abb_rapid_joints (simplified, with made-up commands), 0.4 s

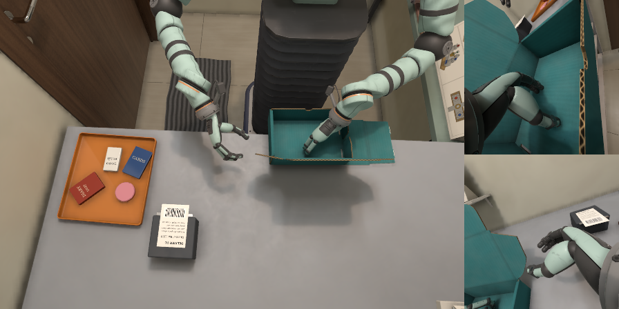R joints 13 45 -19 102 74 -39 71, 500 -206 1009, 19 87 -45, 95 -28 -14, 40, tips 12 13 105, 18 65 105, 3 66 105. L joints 28 23 -49 96 45 -68 33, 418 25 864, 0 1 -100, -73 68 0, 64, tips 13 -1 104, 18 -77 105, 3 -79 105. Torso joints 368. Base. Camera 797 -204 1779, -33 -3 -94, -6 100 -1
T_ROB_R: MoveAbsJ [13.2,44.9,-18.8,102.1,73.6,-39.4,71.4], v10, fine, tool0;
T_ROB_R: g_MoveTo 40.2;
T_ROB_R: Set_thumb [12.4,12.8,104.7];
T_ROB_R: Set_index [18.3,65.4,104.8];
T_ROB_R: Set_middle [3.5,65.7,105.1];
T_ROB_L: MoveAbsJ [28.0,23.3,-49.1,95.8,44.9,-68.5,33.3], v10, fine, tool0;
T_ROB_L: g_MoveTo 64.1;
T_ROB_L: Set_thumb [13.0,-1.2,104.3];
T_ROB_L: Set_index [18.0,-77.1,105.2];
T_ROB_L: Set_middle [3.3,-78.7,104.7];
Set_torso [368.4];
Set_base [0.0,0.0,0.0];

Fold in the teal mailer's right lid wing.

T_ROB_R: MoveAbsJ [14.2,39.9,-18.9,102.8,64.0,-42.2,78.9], v60, fine, tool0;
T_ROB_R: Set_middle [3.6,64.9,105.0];
T_ROB_L: MoveAbsJ [28.7,22.7,-49.9,93.2,46.8,-69.8,32.9], v30, fine, tool0;
T_ROB_L: g_MoveTo 48.5;
T_ROB_L: Set_thumb [13.0,-1.1,104.3];
T_ROB_L: Set_index [18.5,-72.8,105.4];
T_ROB_L: Set_middle [3.6,-72.0,107.6];
Set_base [-0.1,0.0,0.0];
